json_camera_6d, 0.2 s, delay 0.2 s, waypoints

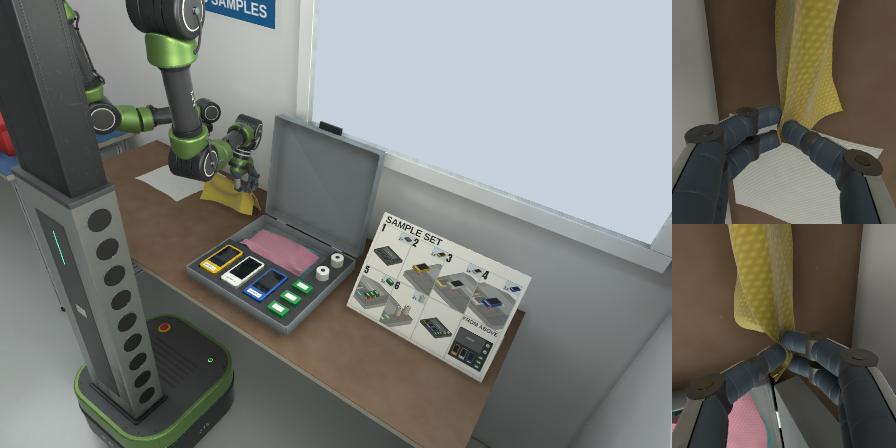R -312 -125 1610, 7 65 76, 57 -65 50, 0, tips 0 -7 142, 12 6 144, -12 9 145. L -470 -201 1691, 7 65 76, -57 65 -50, 0, tips 0 7 142, 12 -10 145, -12 -8 144. Base. Camera 982, 9 -80 -59
{"right": {"position": [-0.312, -0.125, 1.610], "rotation": [-0.819, -0.396, 0.414, 0.569, -0.650, 0.503], "gripper": 0.000, "thumb": [0.000, -0.007, 0.142], "index": [0.012, 0.006, 0.144], "middle": [-0.012, 0.009, 0.145]}, "left": {"position": [-0.470, -0.201, 1.691], "rotation": [0.816, 0.399, -0.417, -0.573, 0.648, -0.501], "gripper": 0.000, "thumb": [0.000, 0.007, 0.142], "index": [0.012, -0.010, 0.145], "middle": [-0.012, -0.008, 0.144]}, "base": [0.000, 0.000, 0.000]}

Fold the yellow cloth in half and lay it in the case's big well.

{"right": {"position": [-0.314, -0.151, 1.563], "rotation": [-0.824, -0.392, 0.410, 0.541, -0.759, 0.361], "gripper": 0.000, "thumb": [0.000, 0.009, 0.134], "index": [0.012, -0.005, 0.139], "middle": [-0.012, -0.005, 0.139]}, "left": {"position": [-0.475, -0.226, 1.642], "rotation": [0.825, 0.389, -0.410, -0.539, 0.760, -0.363], "gripper": 0.000, "thumb": [0.000, -0.008, 0.134], "index": [0.012, 0.004, 0.139], "middle": [-0.012, 0.004, 0.139]}, "base": [0.000, 0.001, 0.000]}
